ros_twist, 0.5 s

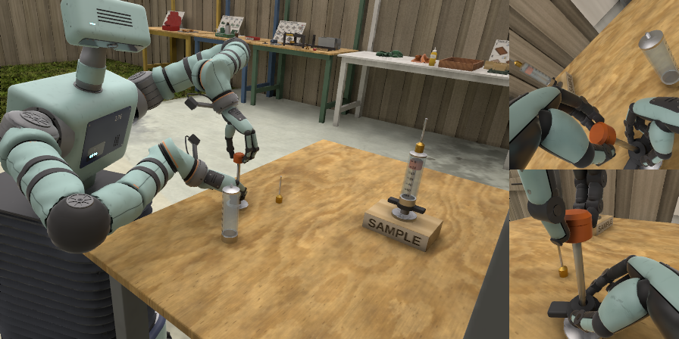R 512 -6 40, 19 70 -69, 97 -26 0, 13, tips 17 21 104, 16 56 106, 5 38 53. L 513 1 136, -1 -1 -100, -97 25 0, 25, tips 12 -21 105, 20 -58 105, 6 -57 106. Base. Camera 769 -837 480, -23 89 -39, 96 27 5

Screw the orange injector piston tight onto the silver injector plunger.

right_twist: {linear: {x: 0.000, y: -0.001, z: 0.000}, angular: {x: 0.00, y: 0.00, z: 0.00}}
right_gripper: {position: 0.000}
right_thumb: {thumb_x: 0.000, thumb_y: 0.000, thumb_z: 0.000}
right_index: {index_x: 0.000, index_y: 0.000, index_z: 0.000}
right_middle: {middle_x: 0.000, middle_y: 0.000, middle_z: 0.000}
left_twist: {linear: {x: 0.000, y: -0.001, z: -0.001}, angular: {x: 0.01, y: 0.00, z: 0.24}}
left_gripper: {position: 0.004}
left_thumb: {thumb_x: 0.004, thumb_y: -0.036, thumb_z: -0.011}
left_index: {index_x: -0.002, index_y: 0.019, index_z: -0.006}
left_middle: {middle_x: -0.001, middle_y: 0.021, middle_z: -0.008}
cmd_vel: {linear: {x: 0.000, y: 0.000}, angular: {z: 0.000}}
